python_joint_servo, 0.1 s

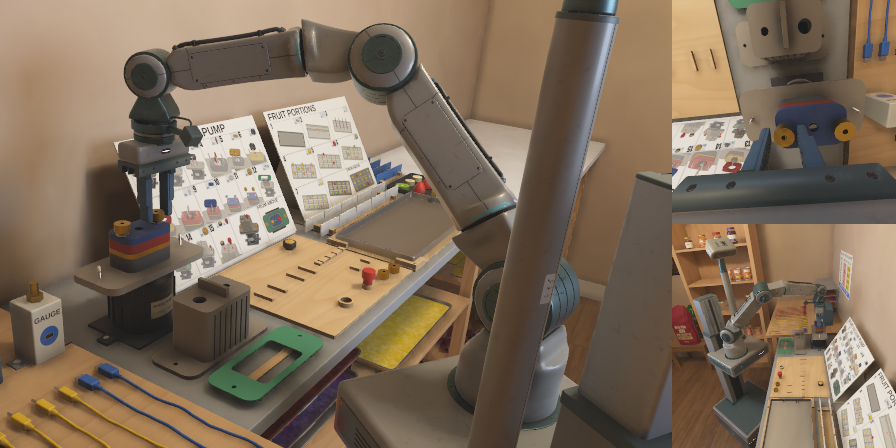R joints -21 41 40 71 -26 77 -153, 495 410 197, 0 -1 -100, -54 84 -1, 32. Torso joints 449. Base. Camera -482 594 563, 82 -44 -35, -44 -89 9
arm.servo_j([-0.368, 0.711, 0.691, 1.242, -0.447, 1.343, -2.676])
arm.gripper.move(0.032)
torso.move(0.449)
base.move(0.000, 0.000, 0.000)

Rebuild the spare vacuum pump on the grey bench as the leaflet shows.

arm.servo_j([-0.369, 0.712, 0.691, 1.240, -0.447, 1.343, -2.677])
arm.gripper.move(0.003)
